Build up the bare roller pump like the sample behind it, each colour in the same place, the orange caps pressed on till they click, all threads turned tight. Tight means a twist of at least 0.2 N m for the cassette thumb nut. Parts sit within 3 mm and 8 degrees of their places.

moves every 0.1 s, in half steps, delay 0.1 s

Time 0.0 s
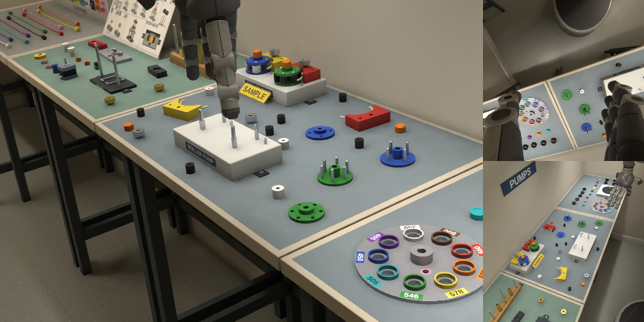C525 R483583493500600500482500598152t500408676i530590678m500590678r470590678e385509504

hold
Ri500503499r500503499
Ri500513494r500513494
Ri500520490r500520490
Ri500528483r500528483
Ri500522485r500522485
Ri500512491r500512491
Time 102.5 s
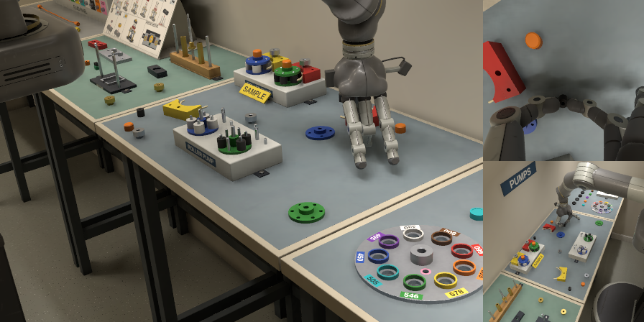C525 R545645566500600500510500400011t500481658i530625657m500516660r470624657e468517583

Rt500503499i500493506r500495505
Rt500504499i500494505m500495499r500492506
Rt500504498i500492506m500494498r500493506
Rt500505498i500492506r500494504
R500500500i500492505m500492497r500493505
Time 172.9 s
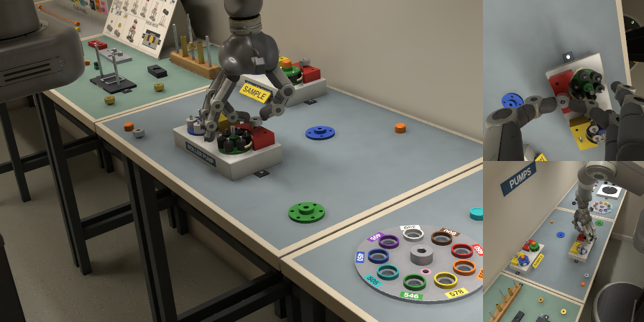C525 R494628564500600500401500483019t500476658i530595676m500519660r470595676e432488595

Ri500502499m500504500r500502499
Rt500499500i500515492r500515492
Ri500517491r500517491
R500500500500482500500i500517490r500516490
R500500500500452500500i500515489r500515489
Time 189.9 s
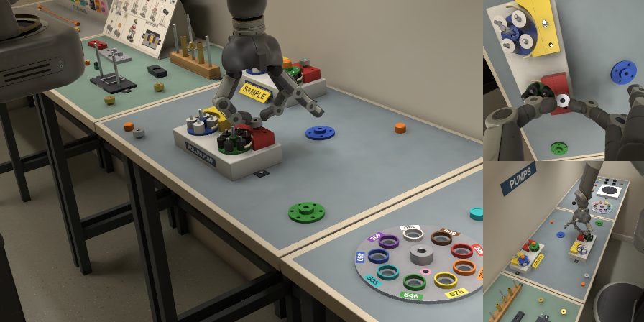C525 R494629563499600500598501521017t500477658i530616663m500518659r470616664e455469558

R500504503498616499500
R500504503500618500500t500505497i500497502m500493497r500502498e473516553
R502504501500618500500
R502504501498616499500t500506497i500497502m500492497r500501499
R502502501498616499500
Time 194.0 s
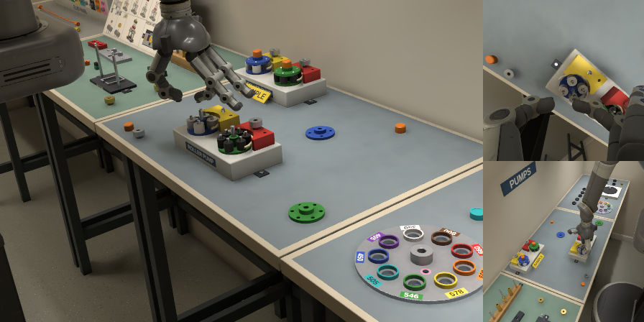C525 R458623585500600500596500473028t500473658i530622659m500525660r470619662e425461573

R427500544500394500500
R428500545500396503500
R429510543500396503500
R432524543500400500500
R443548536500418500500
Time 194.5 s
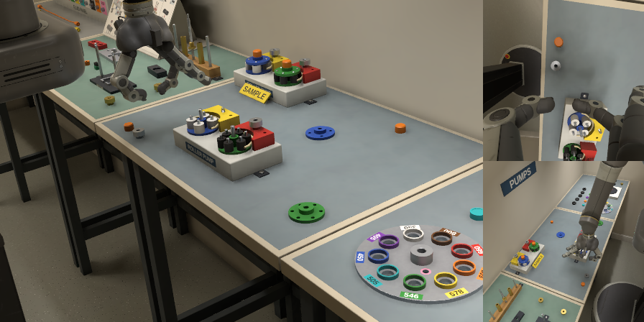C525 R436624598500600500566500575028t500473658i530622659m500525660r470619662e417461576

R459566526502442501500
R477558512502468501500
R493534505502490501500
R498514499
hold
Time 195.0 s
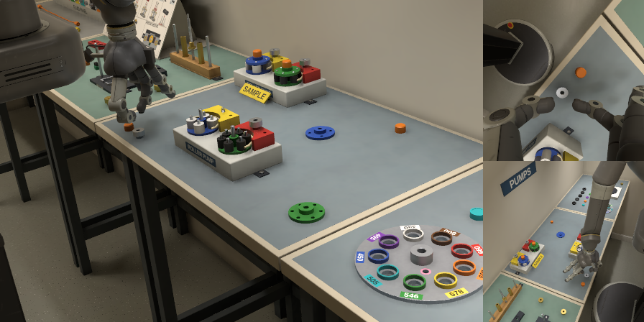C525 R428637603500600500533500595028t500473658i530622659m500525660r470619662e420471586

hold
R500500500500500500500
hold
R500502500500498500500
R500512500500488500500
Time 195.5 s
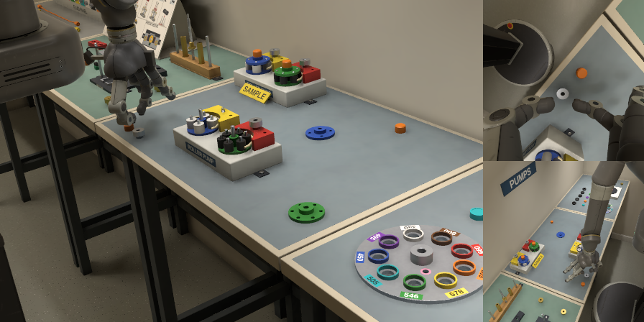C525 R428637603500600500533500594028t500473658i530622659m500525660r470619662e420471586

R500522500500474500500
R500528500500476500500
R500528500500484500500
R498524499500492500500
R498516499
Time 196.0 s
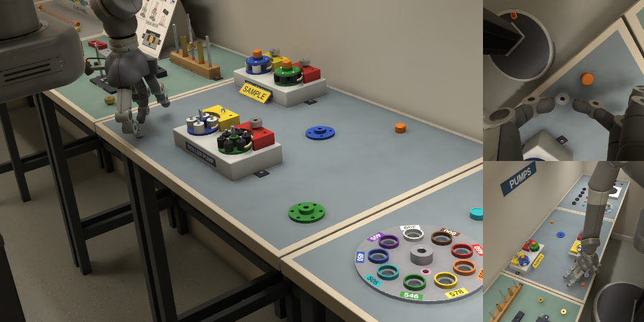C525 R428643603500600500517500599028t500473658i530622659m500525660r470619662e423476590

hold
hold
Rt500503500i500502498m500497500
Rt500505500m500495500
hold
Rt500504500i500503497m500495500
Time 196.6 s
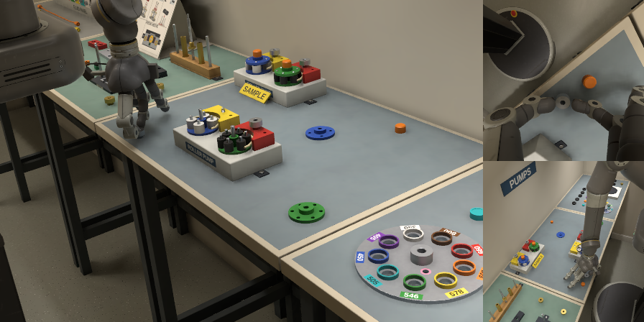C525 R428645603500600500516500599024t500475658i530622660m500523660r470619662e423478591

Rt500503500m500495500
Rt500498500m500499500
Rt500501499i500502498m500496498r500504496
R501502498t500501498i500500499r500502498
Rt500503499i500499501m500495498r500501499
Rt500503499i500499500r500501499
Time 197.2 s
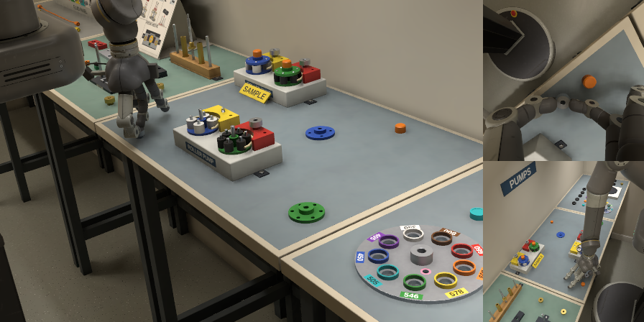C525 R428645603500600500516500599019t500477658i530619662m500519660r470618663e424478591

Ri500501499r500501499
hold
Ri500495503
R500500500
R500492500500498500500
R503480500500496500500
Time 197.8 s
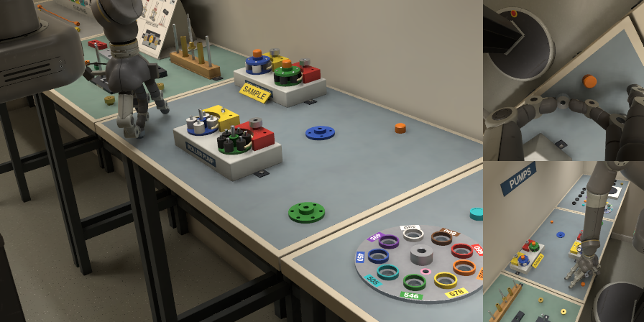C525 R428645603500600500516500599018t500477658i530614665m500519660r470614666e424478591

R512450497500482500500t500504498i500499501m500495498r500503497
R522424492500464500500i500497502m500494497r500502498
R537412489500438500500t500505498i500496503m500493497r500502499
R551416484500416500500i500495504m500492497r500502498e526438413
R562440483500404500500t500506497i500494504m500491496r500502499e543460424
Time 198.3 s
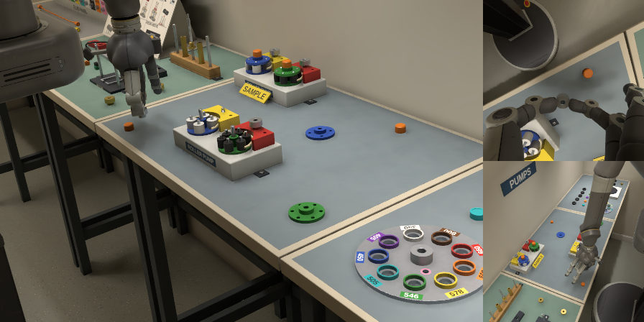C525 R433630602500600500487500599018t500477658i530610668m500519660r470612668e424465578

R563468482499400502500i500494504m500490496r500499501e556484443
R563488482499400502500t500507497m500489495r500494504e562498455
R562498483500400500500i500495502r500495503e564506459
R562500483500400500500t500508496i500496502m500488494r500497502e564510459
R562500483501402498500i500495502e562512455
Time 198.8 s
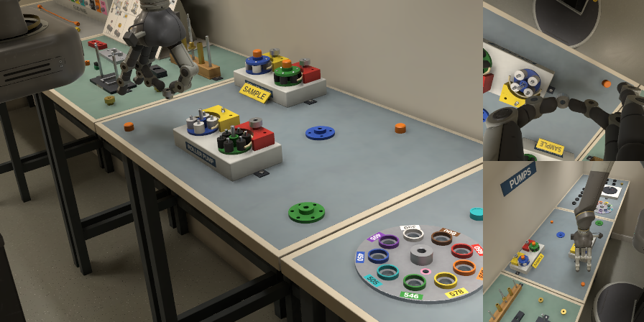C525 R450621597499600500412499547017t500477658i530603673m500518660r470607671e439460562

R561500482501404498500i500495503r500504498e559514452
R558500482500404500500e554516451
R558500485500406500500e552516452
R557500484501410498500i500498501r500499500
R551500484501418498500
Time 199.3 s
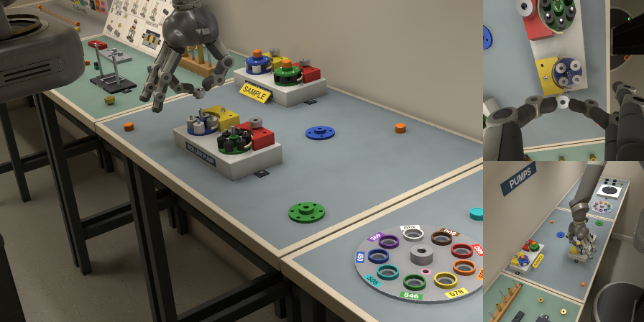C525 R466621592499600500410499457017t500477658i530597676m500518660r470608670e455464549

R542504485500426500500i500499500r500497502
R532508492500448500500i500499500r500495503
R515514497500474500500
R504514501r500498501
R500508500501498498500r500498501
